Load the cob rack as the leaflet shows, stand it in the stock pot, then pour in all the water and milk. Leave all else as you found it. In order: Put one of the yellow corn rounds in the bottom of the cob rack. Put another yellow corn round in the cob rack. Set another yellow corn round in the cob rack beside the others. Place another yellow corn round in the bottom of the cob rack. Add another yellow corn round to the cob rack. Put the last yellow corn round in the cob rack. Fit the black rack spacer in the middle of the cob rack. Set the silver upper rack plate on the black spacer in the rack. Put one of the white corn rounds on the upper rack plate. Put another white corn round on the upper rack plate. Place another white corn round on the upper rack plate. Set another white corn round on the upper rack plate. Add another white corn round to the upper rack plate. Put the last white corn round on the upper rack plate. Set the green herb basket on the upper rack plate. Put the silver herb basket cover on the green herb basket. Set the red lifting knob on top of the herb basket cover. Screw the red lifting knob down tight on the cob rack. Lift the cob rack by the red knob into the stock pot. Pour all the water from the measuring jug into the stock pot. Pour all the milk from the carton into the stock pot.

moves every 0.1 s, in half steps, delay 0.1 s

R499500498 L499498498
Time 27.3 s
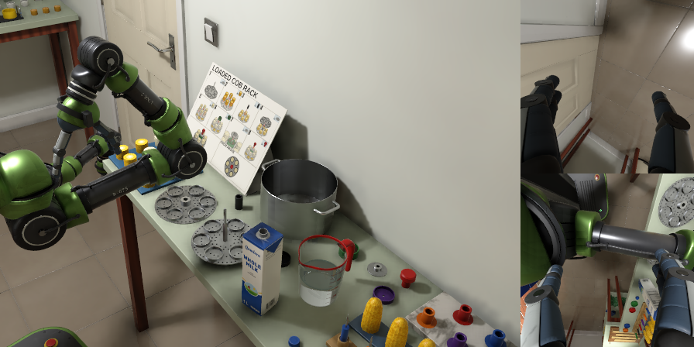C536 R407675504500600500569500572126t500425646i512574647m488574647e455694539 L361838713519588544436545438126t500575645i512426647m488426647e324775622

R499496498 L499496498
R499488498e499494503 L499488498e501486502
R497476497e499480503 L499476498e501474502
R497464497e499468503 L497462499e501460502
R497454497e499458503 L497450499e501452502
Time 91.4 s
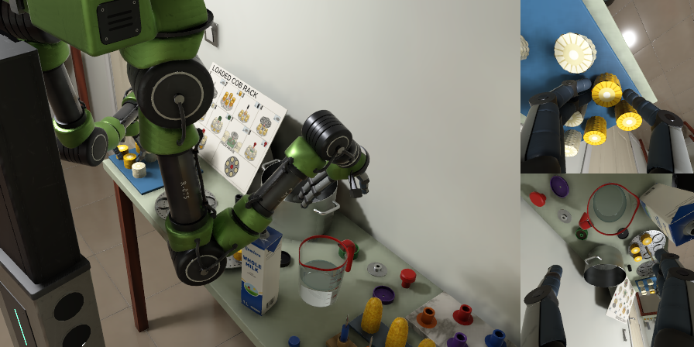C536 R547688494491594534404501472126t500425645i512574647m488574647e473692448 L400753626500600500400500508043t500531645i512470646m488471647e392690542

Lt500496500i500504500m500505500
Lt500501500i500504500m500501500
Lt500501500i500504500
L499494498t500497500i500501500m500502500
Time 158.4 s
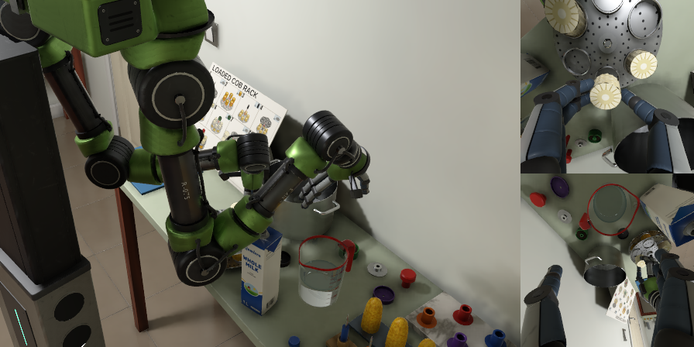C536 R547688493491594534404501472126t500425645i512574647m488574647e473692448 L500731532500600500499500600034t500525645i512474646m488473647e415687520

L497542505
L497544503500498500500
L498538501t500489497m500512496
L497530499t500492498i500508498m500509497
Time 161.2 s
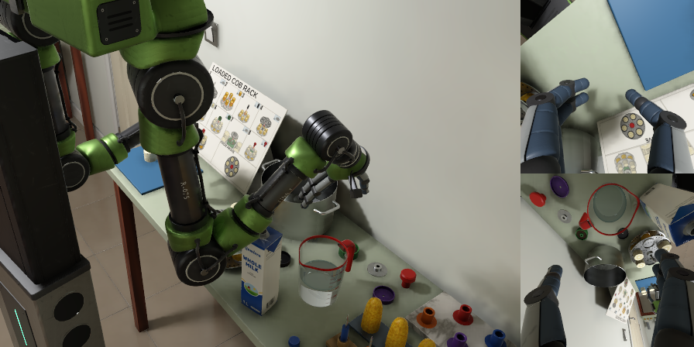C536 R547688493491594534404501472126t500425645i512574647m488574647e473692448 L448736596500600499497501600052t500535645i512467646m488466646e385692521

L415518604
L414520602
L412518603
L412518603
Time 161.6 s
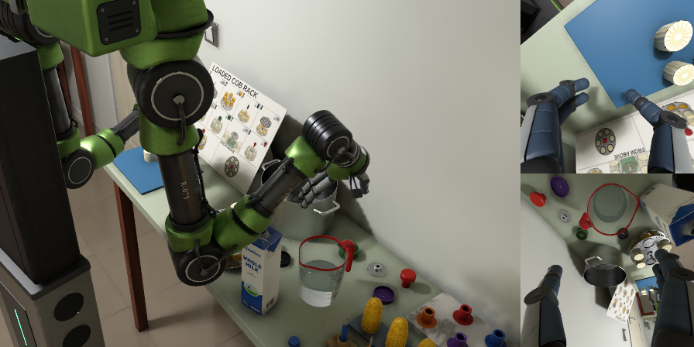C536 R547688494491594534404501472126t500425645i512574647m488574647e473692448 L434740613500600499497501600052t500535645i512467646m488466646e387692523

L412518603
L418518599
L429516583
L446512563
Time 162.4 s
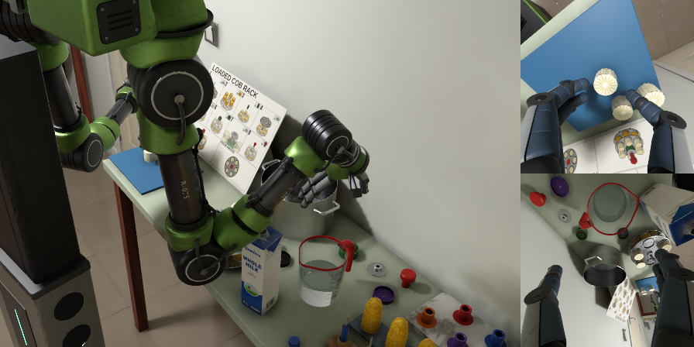C536 R547688494491594534404501472126t500425645i512574647m488574647e473692448 L414744637500600500497501600052t500535645i512467646m488466646e390691537

hold
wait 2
L501500497
hold
hold
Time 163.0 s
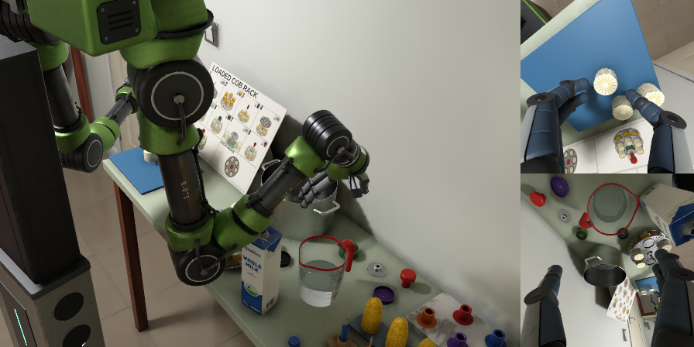C536 R547688494491594534404501472126t500425645i512574647m488574647e473692448 L414744637500600500497500600052t500535645i512467646m488466646e390691536

hold
L499512496
L498526494
L498540494
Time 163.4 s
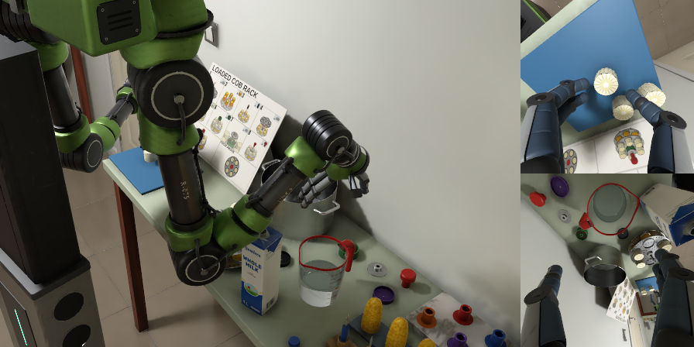C536 R547688494491594534404501472126t500425645i512574647m488574647e473692448 L414745637500600500497500600052t500535645i512467646m488466646e390691536

L499542496t500496500i500504500m500504500
L499538498m500505500
L499530498t500496500i500504500
L499518498t500496500i500504500m500505500
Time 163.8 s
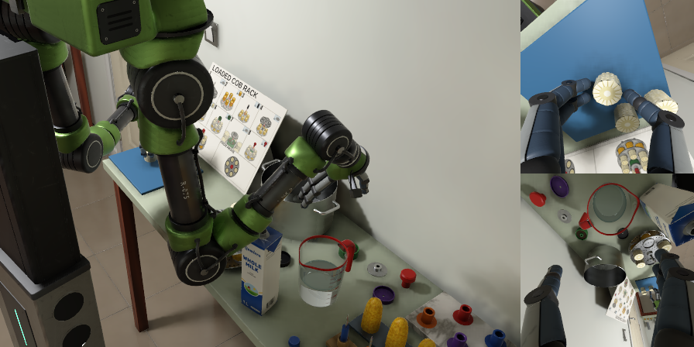C536 R547688494491594534404501472126t500425645i512574647m488574647e473692448 L414752636500600500497500600045t500532645i512470646m488469646e390691536

Lt500496500i500504500m500504500
Lt500496500i500504500m500504500
Lt500496500i500504500m500504500
Lt500501500i500504500m500499500
L499496498t500498500i500501500m500501500
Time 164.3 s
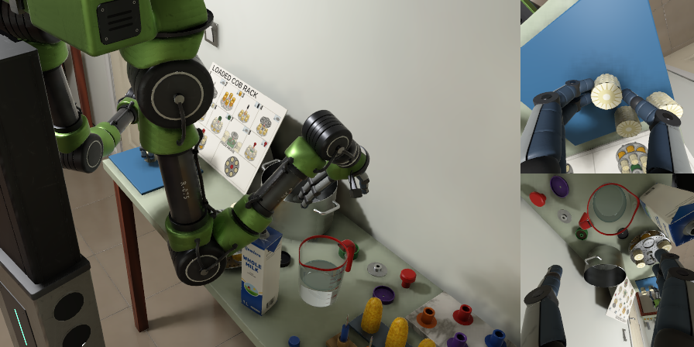C536 R547688494491594534404501472126t500425645i512574647m488574647e473692448 L414754636500600500497500600037t500528645i512474646m488473646e390691536

L504480492t500493498i500504499m500505499
L511462480t500487497i500507498m500509498
L531456451t500491497i500506498m500507498
L550462419t500491498i500507498m500508498
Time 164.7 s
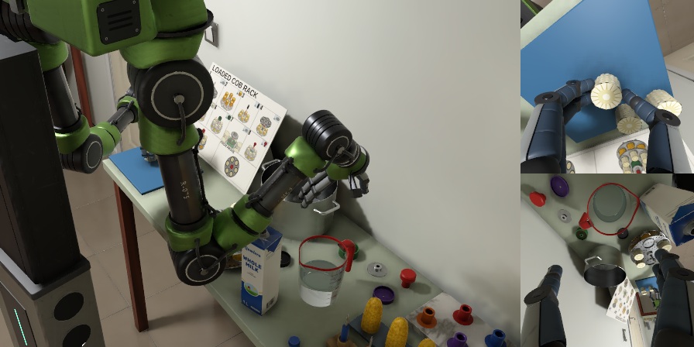C536 R547688494491594534404501472126t500425645i512574647m488574647e473692448 L415751635500600500497500600035t500527645i512474646m488474646e390691535

L566470396t500490498i500509498m500509498
L570474388t500489497m500510498
L571474386t500488497i500510498m500511498
L571476386
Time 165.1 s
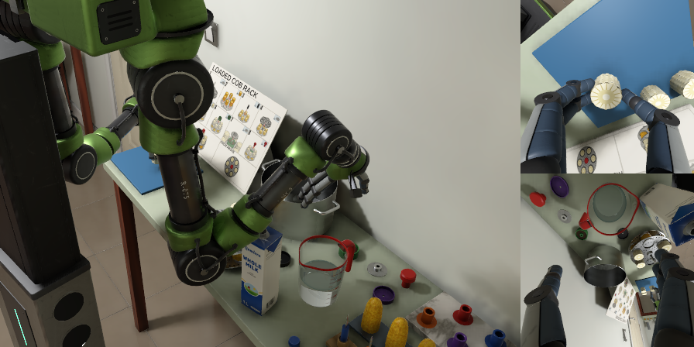C536 R547688493491594534404501472126t500425645i512574647m488574647e473692448 L425746620500600500497500600035t500526645i512475646m488474646e388692525

L572476388
L572478388i500510497m500510497
L572478388
L571478386
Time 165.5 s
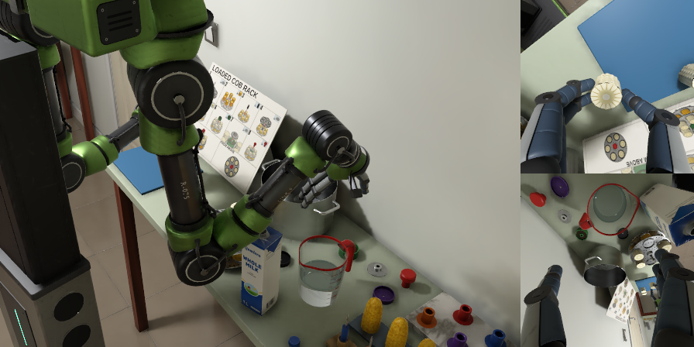C536 R547688494491594534404501472126t500425645i512574647m488574647e473692448 L437742601500600501497499600034t500526645i512475646m488474647e383692517

L571476386
L571478386
L572478388
L572478388
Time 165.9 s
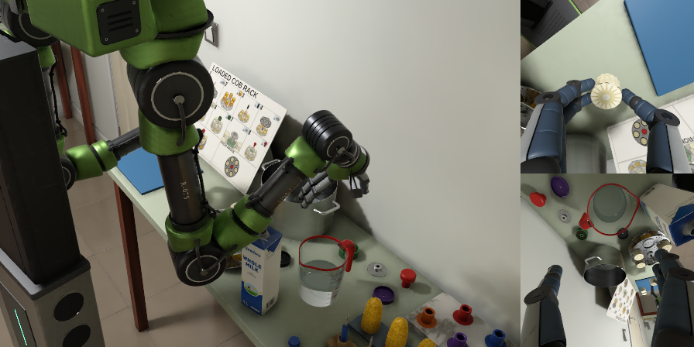C536 R547688493491594534404501472126t500425645i512574647m488574647e473692448 L450738582500600501497499600034t500526645i512475646m488474647e379692517

L572476388
L573476385
L574476387
L571478390
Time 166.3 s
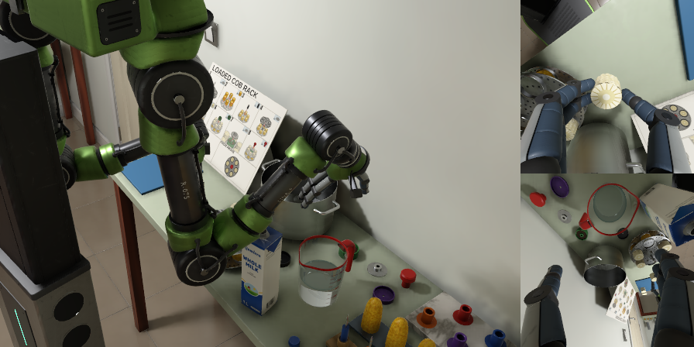C536 R547688494491594534404501472126t500425645i512574647m488574647e473692448 L462734563500600501497499600034t500526645i512475646m488474647e381692520

L559480406
L545486428
L527490458
hold
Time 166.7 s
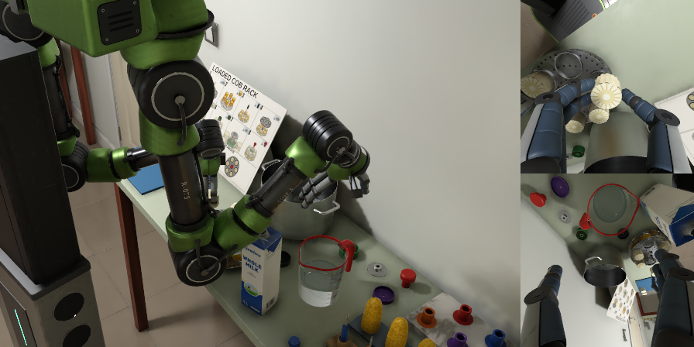C536 R547688493491594534404501472126t500425645i512574647m488574647e473692448 L473731547500600501497499600034t500526645i512475646m488474647e389692522

L501498496
hold
hold
hold
